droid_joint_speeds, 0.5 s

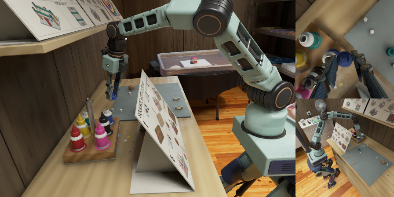R joints -22 39 -59 80 34 63 -6, 623 -169 1017, 24 -15 -96, -51 -86 0, 33. Torso joints 277. Base. Camera 432 651 1342, 4 -92 -40, -100 -1 -7

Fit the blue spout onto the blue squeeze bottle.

[-0.20, 0.03, 0.01, 0.10, 0.00, -0.26, 0.13, 0.79, 0.000, 0.000, 0.000, 0.000]
